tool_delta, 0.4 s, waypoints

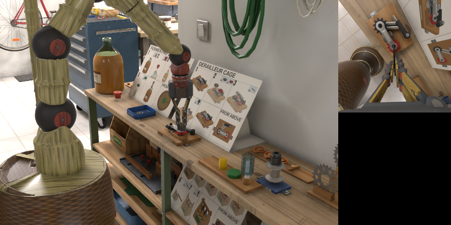R 41 614 1522, 2 100 -1, 100 -2 0, 3. Base. Camera 708, 0 35 94, 100 1 0

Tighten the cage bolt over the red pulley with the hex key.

R508473500502499564497 B500500500
